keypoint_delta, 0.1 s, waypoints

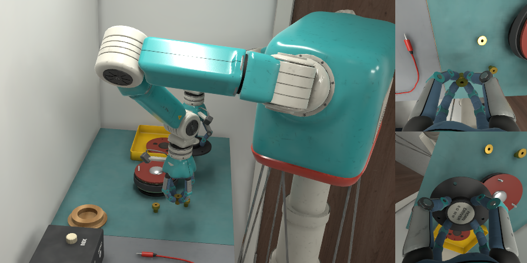R 26 661 1291, 1 100 1, -96 1 28, 51, tips 0 -32 123, 32 0 122, 0 32 123, -33 0 123. L -4 708 1061, 0 100 1, -64 0 77, 16, tips 0 15 123, 14 0 122, 0 -14 123, -16 0 123. Base. Camera 801, 3 44 90, 100 -7 0

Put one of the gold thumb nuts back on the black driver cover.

R451482484485501505513501496t500511497i485500495m500483495r516500495 L500500498509501488491501509t500489494i486500493m499515491r518500490 B500500499
